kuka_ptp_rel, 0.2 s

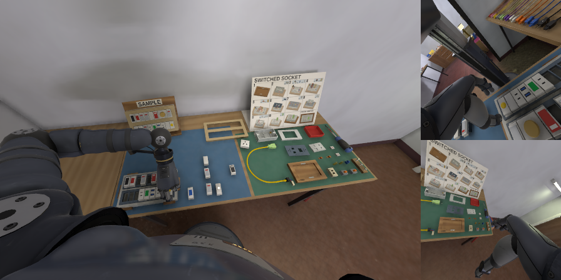R joints 88 112 -69 129 -97 74 -146, 361 -471 351, 0 0 -100, 97 -25 0, 96, tips 15 -12 123, 21 106 124, 4 106 125, -13 107 122, -28 104 102. L joints 56 62 -86 122 99 -83 -104, 267 222 81, 0 -1 -100, 94 35 0, 54, tips 15 -12 125, 24 -81 126, 7 -81 126, -10 -40 62, -21 -39 58. Torso joints 752. Base. Camera 124 16 655, 58 14 -80, 23 -97 0

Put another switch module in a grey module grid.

R: PTP_REL {A1 -0.07, A2 -0.17, A3 -0.09, A4 -0.18, A5 -0.08, A6 -0.06, A7 -0.01}
L: PTP_REL {A1 0.81, A2 -9.58, A3 0.63, A4 -3.47, A5 -0.41, A6 -0.73, A7 6.02}
L: GRIP(54.0)
L: SET_ring({ring_x 0.1, ring_y -0.1, ring_z 1.5})
L: SET_little({little_x 0.2, little_y 0.1, little_z 1.4})
